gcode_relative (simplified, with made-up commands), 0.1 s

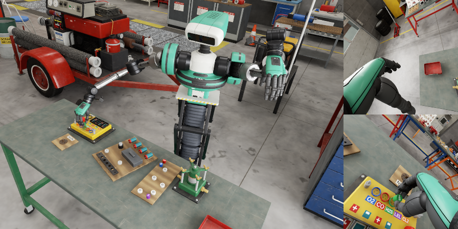R 280 -696 92, 1 0 -100, 93 -36 1, 12, tips 15 34 124, 24 60 126, 5 60 125, -10 43 56, -22 41 51. L 537 287 643, 0 0 -100, -99 -12 0, 96, tips 15 12 123, 21 -106 124, 4 -106 125, -13 -107 122, -28 -104 102. Base. Camera 1516 68 1103, -82 -13 -55, -20 98 7

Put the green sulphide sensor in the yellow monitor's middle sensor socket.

T1 G91 G1 X-0.7 Y-1.1 Z-3.7 A-0.1 B0.1 C-0.2 S0.0
